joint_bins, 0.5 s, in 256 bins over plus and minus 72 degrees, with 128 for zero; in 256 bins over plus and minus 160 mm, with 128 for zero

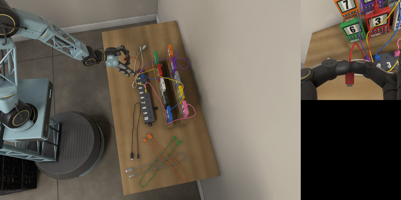R joints -54 27 -19 132 16 -29 122, 643 361 227, 75 28 -60, 3 -92 -39, 0, tips 0 -13 158, 30 103 173, 0 7 160, -30 102 174. Torso joints 513. Base. Camera 737 -374 1420, 2 35 -94, 100 -6 0

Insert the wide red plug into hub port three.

126 153 126 132 145 65 98 0 128 128 128 128 128 128 128 128 128 128 128 128 130 128 128 128
